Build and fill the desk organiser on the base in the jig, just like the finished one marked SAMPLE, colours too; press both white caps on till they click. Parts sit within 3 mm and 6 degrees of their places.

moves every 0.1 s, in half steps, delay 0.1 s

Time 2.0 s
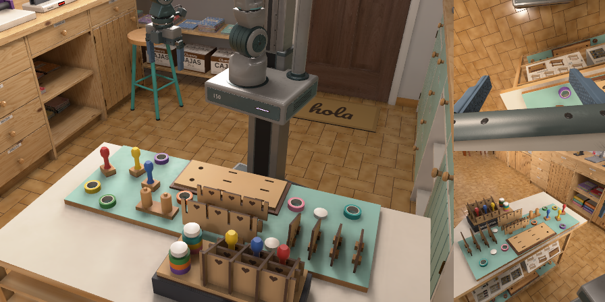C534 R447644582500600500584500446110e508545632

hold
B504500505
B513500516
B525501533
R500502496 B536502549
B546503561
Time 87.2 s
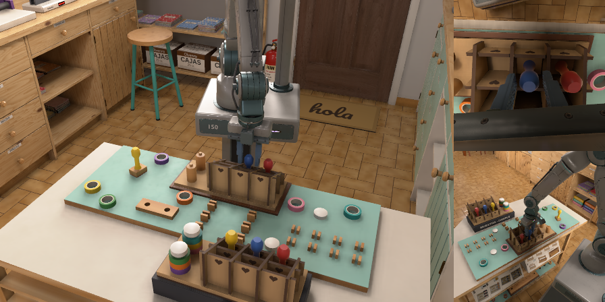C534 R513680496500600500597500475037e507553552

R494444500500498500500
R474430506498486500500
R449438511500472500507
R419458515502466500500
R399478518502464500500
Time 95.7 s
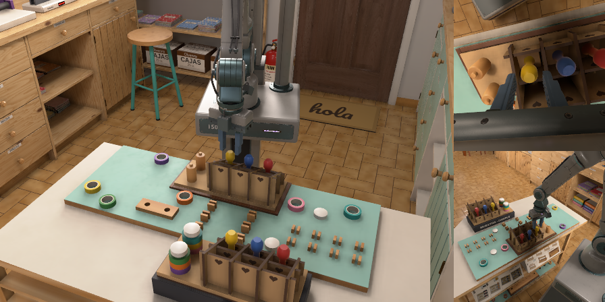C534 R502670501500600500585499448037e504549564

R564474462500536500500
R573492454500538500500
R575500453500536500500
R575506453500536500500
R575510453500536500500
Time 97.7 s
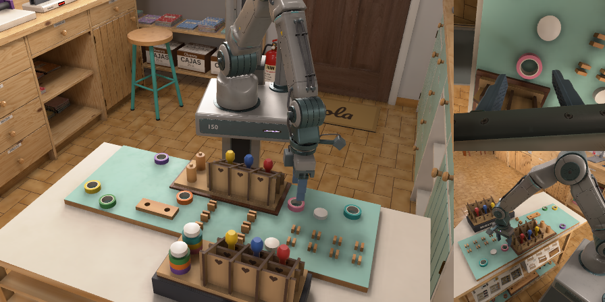C534 R545690474500600500502500400063e528568532

R500552500
R500534500
R500518500
R500508500
hold
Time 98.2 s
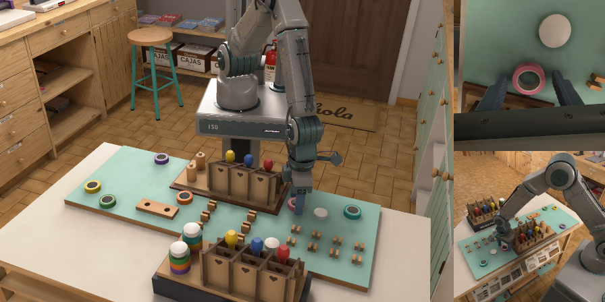C534 R545699474500600500502500400063e529573528

hold
R498498500500500500460
R498500500500500500460
R500502500500500500460
R500502500500500500490
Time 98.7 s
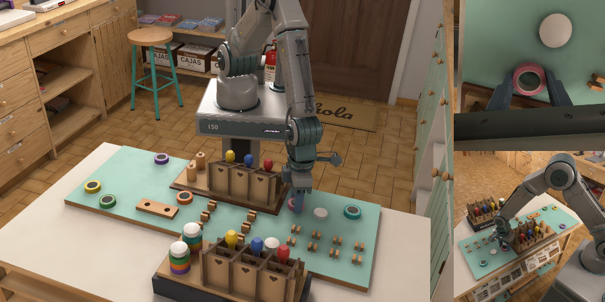C534 R545699474500600500502500400043e529573528

R500500500500500500490
R500500500500500500490
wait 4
R500474500
R500444500500496500500
R498414502500484500500
R494400504500472500500
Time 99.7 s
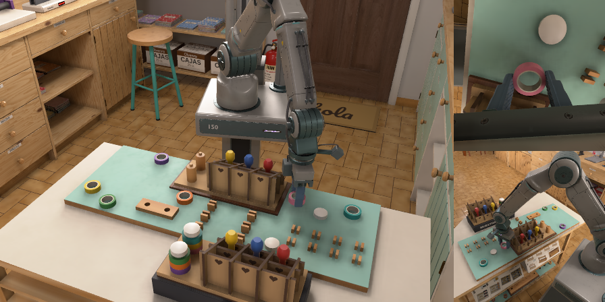C534 R545689474500600500507500400043e527567534

R477396513500466500500
R457404525502466502500
R438422536502466500500
R424440543502464500500
R413458549500464500500
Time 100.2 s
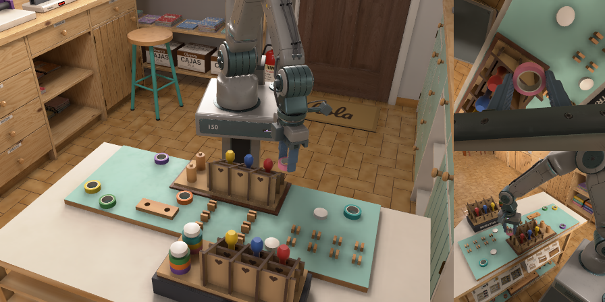C534 R533667481501600500538500408043e516555550

R407472552500464500500
R405484554502466502500
R405492554502466502500
R405502554500464500500
R405510554500464500500
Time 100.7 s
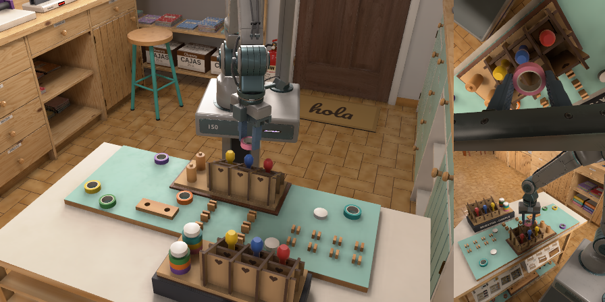C534 R508662495501600500566499425043e506548564

R405520554502464500500
R409528552502464502500
R411540549500464502500
R419548545500464500500
R436550536500464500500
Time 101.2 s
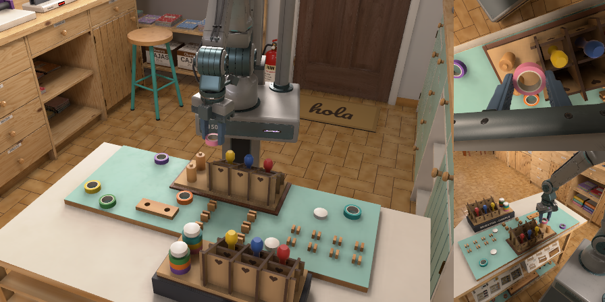C534 R484671508501600500587499450043e500548567

R455544525500468502500
R479526513500480502500
R492508504
R500500500500498500500
hold
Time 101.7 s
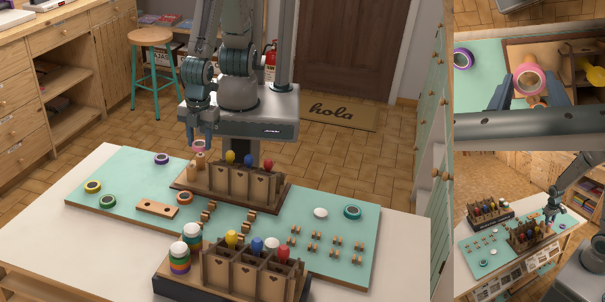C534 R478677512500600500593500464043e497549564

hold
R500516500
R500530500
R500534500
R500528500
R500532500
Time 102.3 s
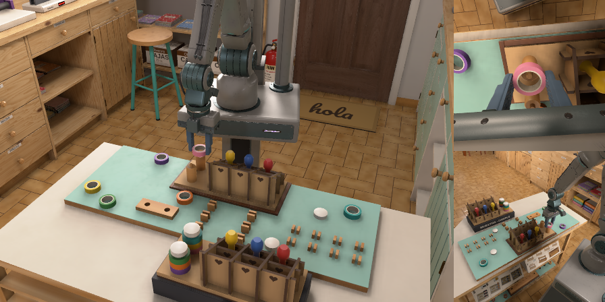C534 R478683512500600500593500464043e495551558

R500542500
R500548500
R500544500
R500534500
R500522500
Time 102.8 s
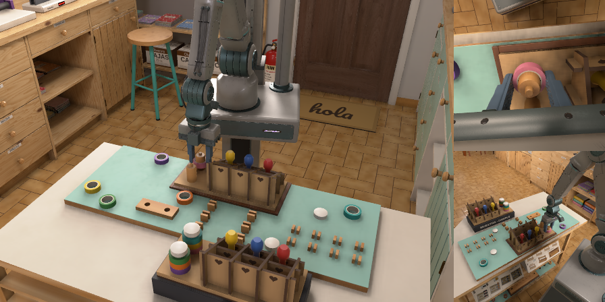C534 R478693512500600500593500464043e492556548

R500510500
hold
hold
R500502500500500500513
hold
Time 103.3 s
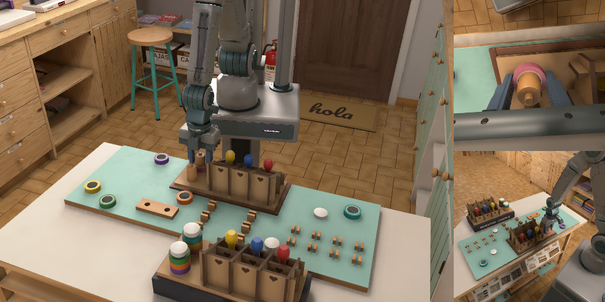C534 R478695512500600500593500464054e492557547

hold
hold
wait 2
R500476500
R500448502
R498422504
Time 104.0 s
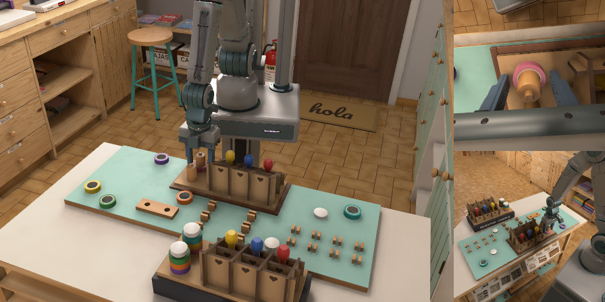C534 R478690512500600500593500464056e493554552

R488414507
R459434518
R428464532500500500507
R412492539
R410508541
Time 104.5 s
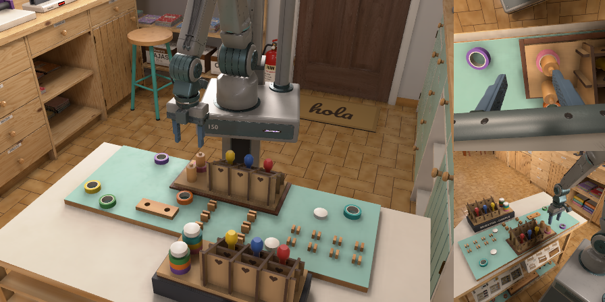C534 R466677518500600499593500464063e493549566

R412526541
R418536537
R436542528
R457538519
R481524509
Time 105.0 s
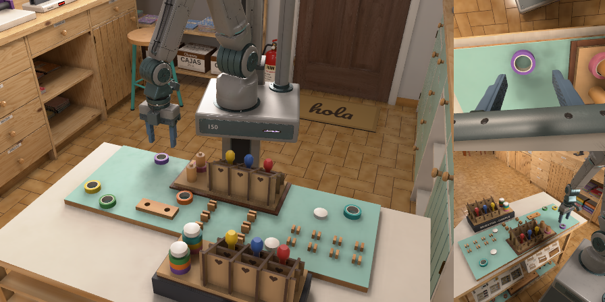C534 R447685526500600500593500464063e482553560

hold
R500500502
hold
R500504500
R502522500
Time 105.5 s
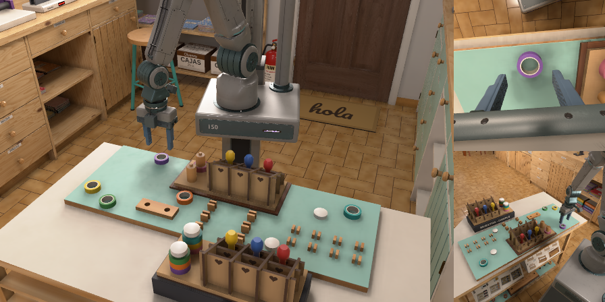C534 R447687527500600499593500464063e481553560

R502542502
R500554502
R498550500
R500536500
R500518500
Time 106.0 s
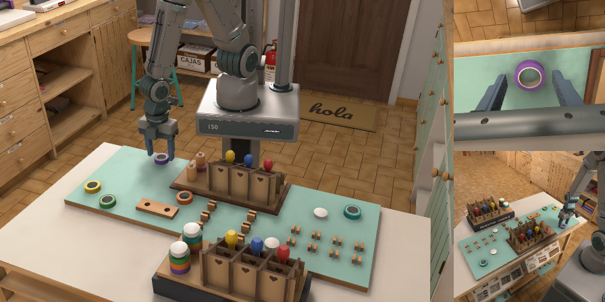C534 R447698527500600500593500464063e474559552

R500506500
R500502500
hold
R500500500500500500460
R500500500500500500460
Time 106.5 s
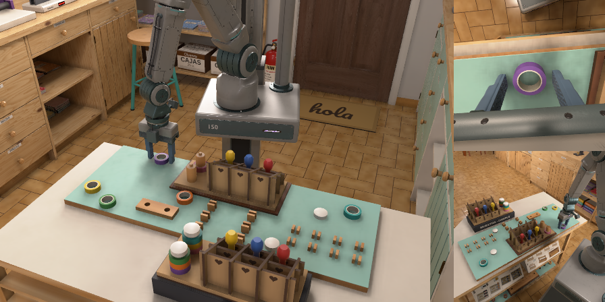C534 R447699527500600500593500464062e473560551

R500500500500500500460
R500502500500500498490
R500500500500500498490
R500500500500500500490
hold
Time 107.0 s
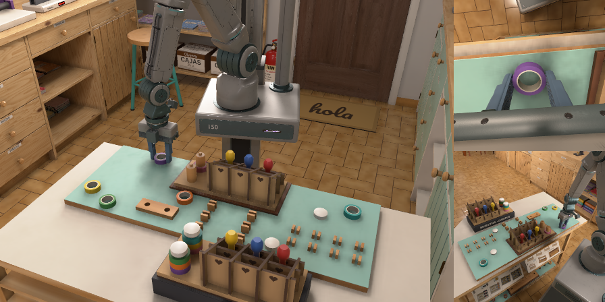C534 R447699527500600500593499464044e473560551

hold
hold
hold
R500476500
R504452498
R515432485
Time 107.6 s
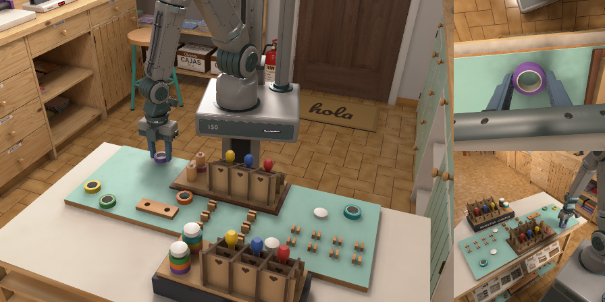C534 R447694527500600499593500464044e476557554

R528428468
R541436451
R551450443
R558466434
R560476430
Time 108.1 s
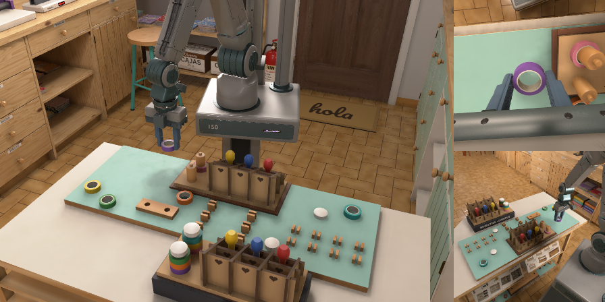C534 R458680514500600500593500464044e489552559

R562484430
R560490432
R551496443500500500500
R537498456
R521500477
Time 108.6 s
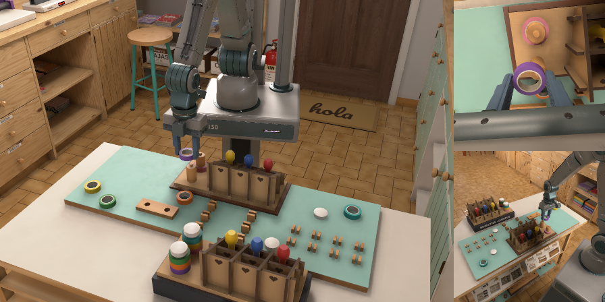C534 R472677498500600500593500464044e494553553

R508500492
R500500500
hold
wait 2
R500516500
R500530500
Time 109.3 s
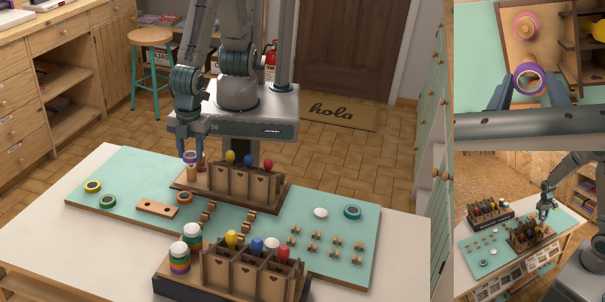C534 R473677497500600500593500464044e494554552

R500534500
R500528500
R500532500
R500542500
R500548500
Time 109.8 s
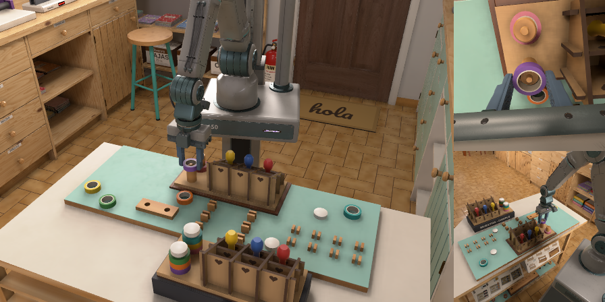C534 R473686497500600500593500464044e492557545

R500546500
R500534500
R500522500
R500510500
hold
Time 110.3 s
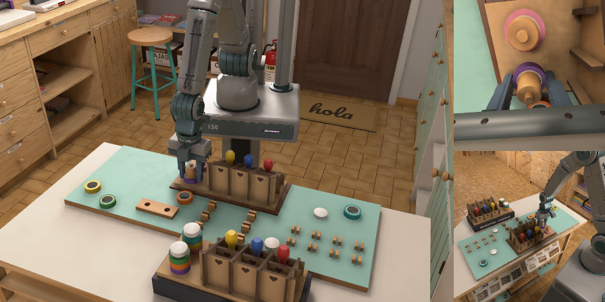C534 R473695497500600500593500464044e490561540

hold
R500502500500500500512
hold
hold
hold
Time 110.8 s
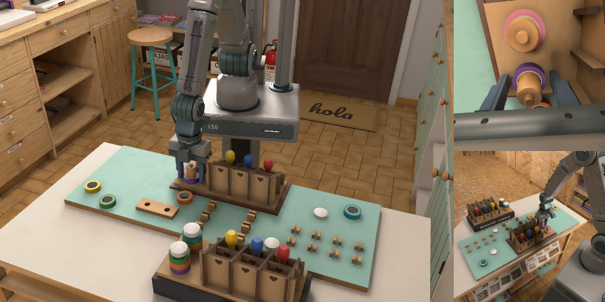C534 R473696497500600500593500464056e490561540

hold
hold
R500474500
R498448500
R494422500
R484416499
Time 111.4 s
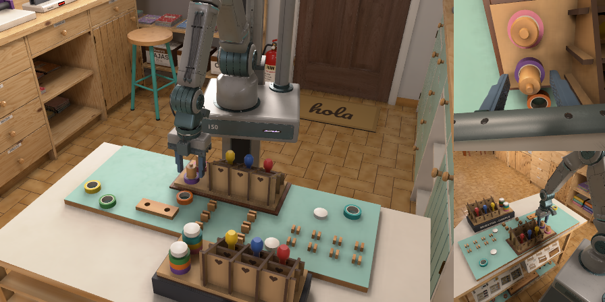C534 R472686497500600500593500464056e492557547

R452436495
R417466493500502500507
R399488490
R397496490
R399498492
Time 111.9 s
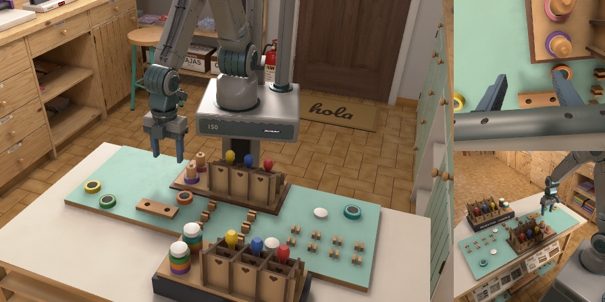C534 R452677495500600500593499464063e486557549

R397502492
R397508490
R397510490
R399514490
R401518492
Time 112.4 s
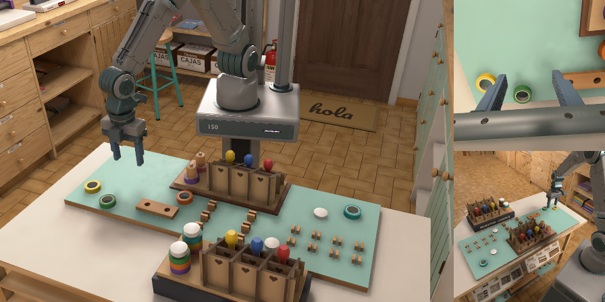C534 R425679493501600500593499464063e472564544

R401524490
R405528490
R423530493
R448528495
R472518498
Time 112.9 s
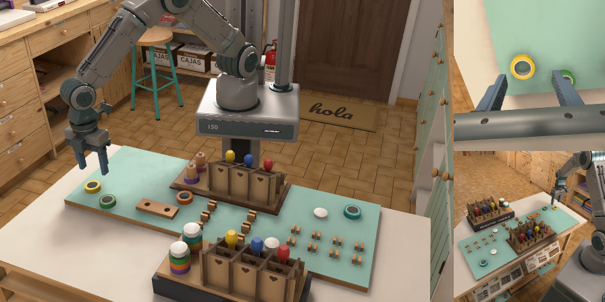C534 R404686491501600499593499463063e458576539

hold
hold
hold
hold
R500522500
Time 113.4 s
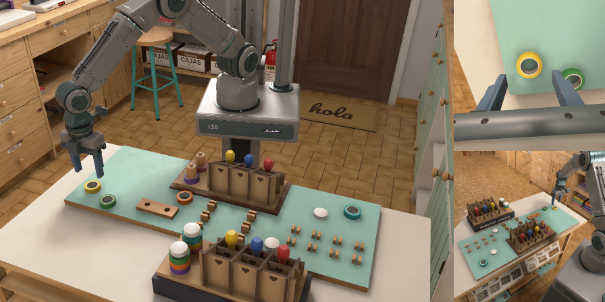C534 R403687491500600499593500464063e457577538

R500546500500498500500
R500558500
R500552500
R502536500
R500520500
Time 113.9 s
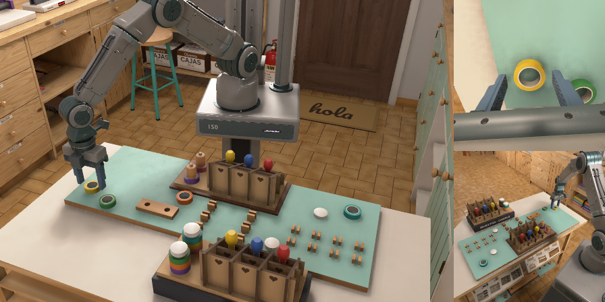C534 R403699491500600499593500464063e454583535

hold
hold
R500500500500500500460
R500500500500500500460
R500502500500500500460
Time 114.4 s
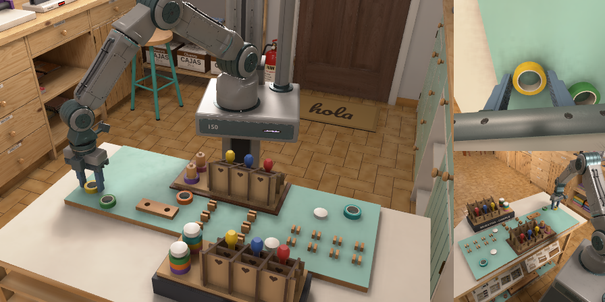C534 R403700491500600499593499464043e453583535

R500500500500500500490
R502500500500500500490
R500500500500500500490
hold
R500500500
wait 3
R504476502
R512450503
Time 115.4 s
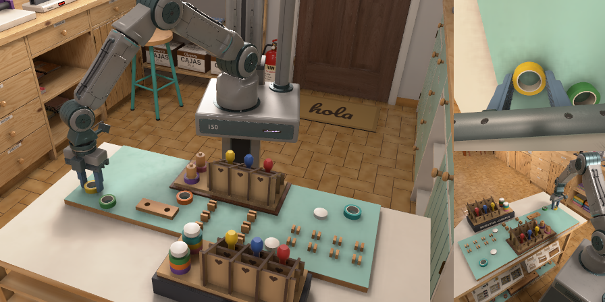C534 R403698491500600499593499464043e454582535

R535434510
R561436518
R580448523
R590460525
R594470526
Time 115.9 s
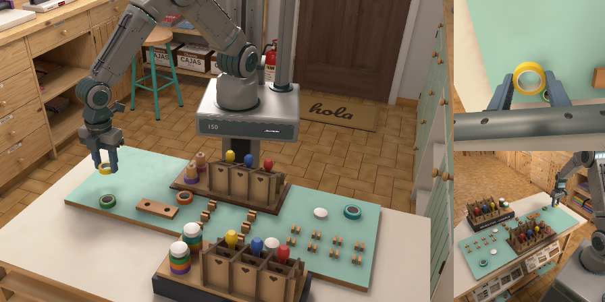C534 R419684495500600499593500464043e467567543

R596476526
R598482528
R598486526
R598488526
R598490528
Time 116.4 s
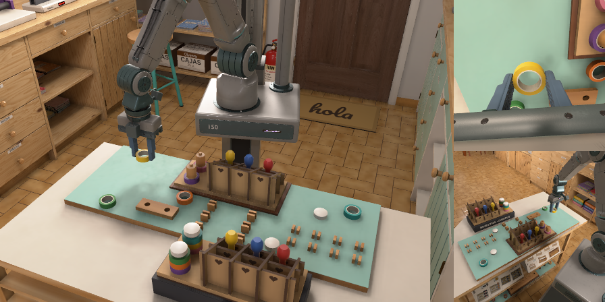C534 R445679502500600499593500464043e482556551

R598492528
R598494528
R598496526
R596498526
R579498521
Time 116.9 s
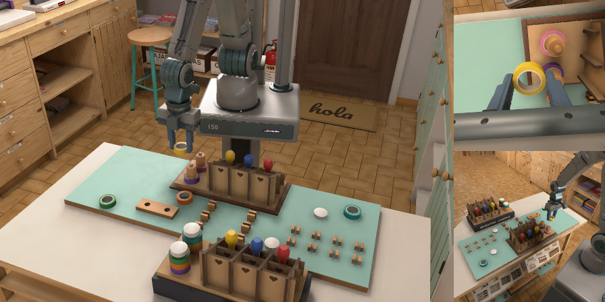C534 R470677510500600499593500464043e494550561

R559500516
R531500510
R510500503
hold
hold
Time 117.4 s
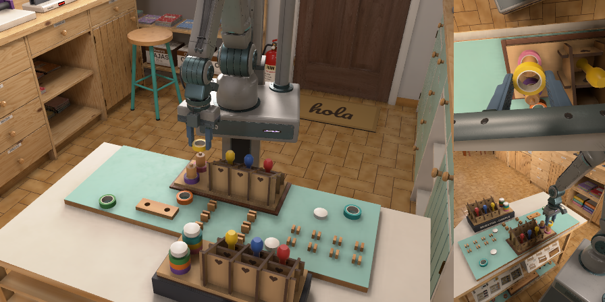C534 R478677512500600500593500464043e497549564

R500516498
R500530498500502500500
R500532500
R500528500
R500538500
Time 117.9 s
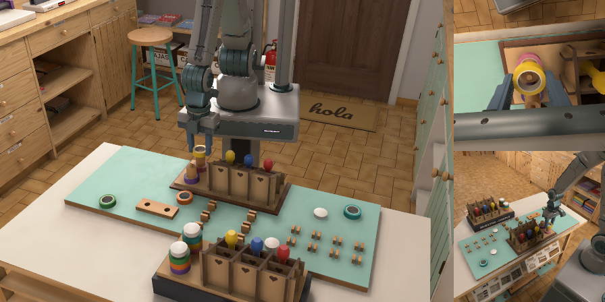C534 R479683512500600500593500463043e496551558

R500548500
R500542500
R500524500
R500510500
hold
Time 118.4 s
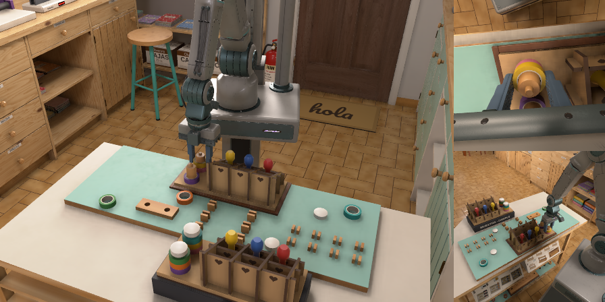C534 R479691512500600500593500464043e493555550

hold
R500502500500500500513
hold
hold
hold
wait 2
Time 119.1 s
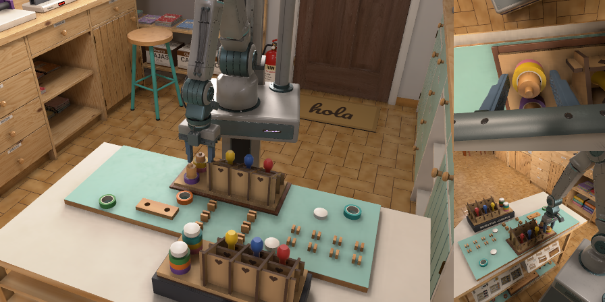C534 R479692512500600500593500464056e493555550

R500474500
R498444498
R495420484
R490416463500500500507
R480430435
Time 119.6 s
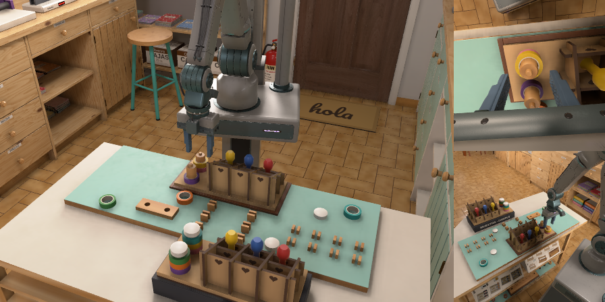C534 R477677508500600499593500464057e497550561

R475454413
R472482399
R472504398
R475536415
R482562437
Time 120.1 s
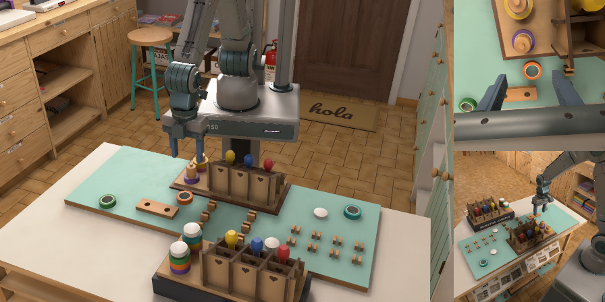C534 R471674484500600500593500464063e493557546

R490570465
R497562486
R500536500
hold
hold
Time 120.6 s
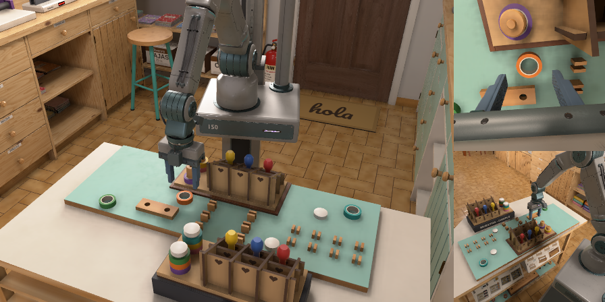C534 R469687480500600500593500464063e490563537

hold
R500524500500498500500
R500548502
R500558502
R500550500
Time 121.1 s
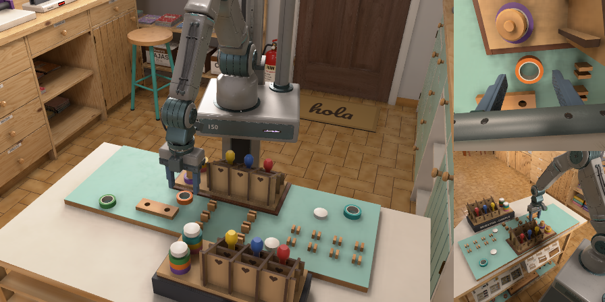C534 R469694480500600500593500464063e489567532

R500534500
R500520500500500500460
R500508500500500500460
R500504500500500500460
R500504500500500500490
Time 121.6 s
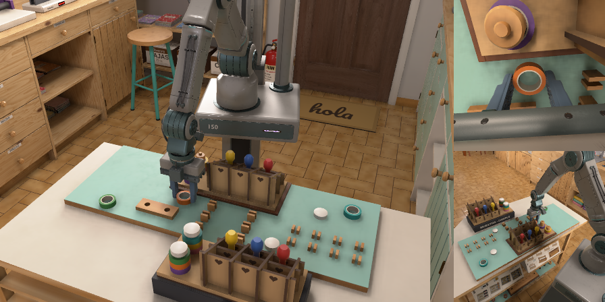C534 R469699480500600500593500464043e488570529

R500504500500500500490
R500504500500500500490
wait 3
R500478500
R500448502
R503416512
R506406526
R509414550
